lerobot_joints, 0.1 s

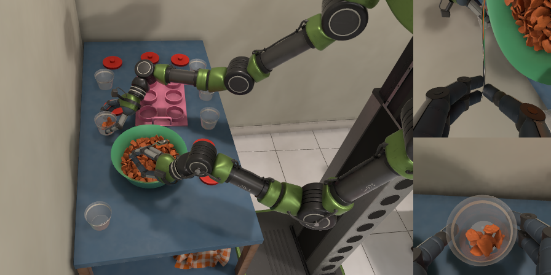R joints 23 34 50 62 -79 26, 767 -342 845, 75 15 -64, 19 -98 0, 63, tips 0 -41 145, 12 40 146, -12 38 146. L joints -25 13 95 -5 -66 -28, 671 -83 957, 74 -63 -22, 10 43 -90, 0, tips 0 8 144, 12 -5 146, -12 -5 146. Torso joints 618. Base. Camera 674 610 1839, -20 -64 -75, -98 18 11
{"right_j1.pos": 22.9, "right_j2.pos": 33.5, "right_j3.pos": 49.7, "right_j4.pos": 61.5, "right_j5.pos": -79.2, "right_j6.pos": 26.3, "right_grip.pos": 50, "right_thumb_x.pos": 0.0, "right_thumb_y.pos": -40.8, "right_thumb_z.pos": 145.1, "right_index_x.pos": 11.5, "right_index_y.pos": 39.9, "right_index_z.pos": 146.4, "right_middle_x.pos": -11.5, "right_middle_y.pos": 37.8, "right_middle_z.pos": 146.4, "left_j1.pos": -24.8, "left_j2.pos": 12.7, "left_j3.pos": 95.2, "left_j4.pos": -4.8, "left_j5.pos": -66.4, "left_j6.pos": -28.0, "left_grip.pos": 0, "left_thumb_x.pos": 0.0, "left_thumb_y.pos": 8.5, "left_thumb_z.pos": 144.0, "left_index_x.pos": 11.5, "left_index_y.pos": -5.1, "left_index_z.pos": 145.7, "left_middle_x.pos": -11.5, "left_middle_y.pos": -5.5, "left_middle_z.pos": 145.6, "t1.pos": 618.1, "forward.pos": 0.0, "left.pos": 0.0, "turn_left.pos": 0.0}

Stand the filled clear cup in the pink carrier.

{"right_j1.pos": 22.9, "right_j2.pos": 35.1, "right_j3.pos": 42.7, "right_j4.pos": 62.5, "right_j5.pos": -76.5, "right_j6.pos": 21.5, "right_grip.pos": 38, "right_thumb_x.pos": 0.0, "right_thumb_y.pos": -34.8, "right_thumb_z.pos": 145.1, "right_index_x.pos": 11.5, "right_index_y.pos": 34.0, "right_index_z.pos": 145.4, "right_middle_x.pos": -11.5, "right_middle_y.pos": 31.8, "right_middle_z.pos": 145.4, "left_j1.pos": -24.8, "left_j2.pos": 12.7, "left_j3.pos": 95.3, "left_j4.pos": -4.7, "left_j5.pos": -66.5, "left_j6.pos": -28.1, "left_grip.pos": 0, "left_thumb_x.pos": 0.0, "left_thumb_y.pos": -14.8, "left_thumb_z.pos": 131.7, "left_index_x.pos": 11.5, "left_index_y.pos": 17.6, "left_index_z.pos": 131.9, "left_middle_x.pos": -11.5, "left_middle_y.pos": 19.0, "left_middle_z.pos": 130.9, "t1.pos": 618.1, "forward.pos": 0.0, "left.pos": 0.1, "turn_left.pos": 0.0}
